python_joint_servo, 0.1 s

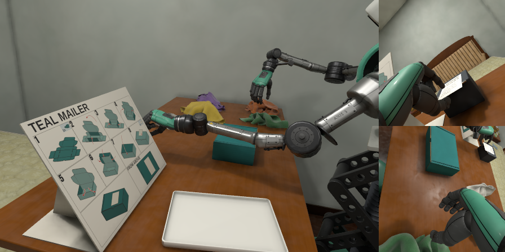R joints 77 42 -61 88 88 -85 -38, 532 -151 159, -4 -22 -97, 18 96 -23, 52, tips 15 13 124, 21 80 125, 4 80 125, -12 81 122, -28 83 109. L joints 43 26 -13 58 -40 -18 69, 755 444 93, 68 26 -68, -64 -25 -73, 11, tips 15 -28 124, 15 -65 125, 6 -43 74, -10 -40 66, -21 -39 59. Torso joints 235. Base. Camera 83 1109 434, 55 -77 -32, -80 -59 5
right.servo_j([1.338, 0.728, -1.056, 1.536, 1.543, -1.486, -0.659])
right.gripper.move(0.052)
right.move_thumb(0.015, 0.013, 0.124)
right.move_index(0.021, 0.080, 0.125)
right.move_middle(0.004, 0.080, 0.125)
right.move_ring(-0.012, 0.081, 0.122)
right.move_little(-0.028, 0.083, 0.109)
left.servo_j([0.744, 0.458, -0.222, 1.008, -0.693, -0.319, 1.210])
left.gripper.move(0.011)
left.move_thumb(0.015, -0.028, 0.124)
left.move_index(0.015, -0.065, 0.125)
left.move_middle(0.006, -0.043, 0.074)
left.move_ring(-0.010, -0.040, 0.066)
left.move_little(-0.021, -0.039, 0.059)
torso.move(0.235)
base.move(0.000, 0.000, 0.000)

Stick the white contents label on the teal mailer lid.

right.servo_j([1.340, 0.729, -1.055, 1.540, 1.544, -1.488, -0.656])
right.gripper.move(0.053)
right.move_little(-0.027, 0.083, 0.109)
left.servo_j([0.807, 0.358, -0.090, 0.856, -1.107, -0.211, 1.450])
left.gripper.move(0.006)
left.move_thumb(0.016, -0.034, 0.123)
left.move_index(0.016, -0.059, 0.123)
left.move_middle(0.006, -0.043, 0.073)
left.move_ring(-0.010, -0.040, 0.065)
left.move_little(-0.021, -0.039, 0.058)
torso.move(0.234)
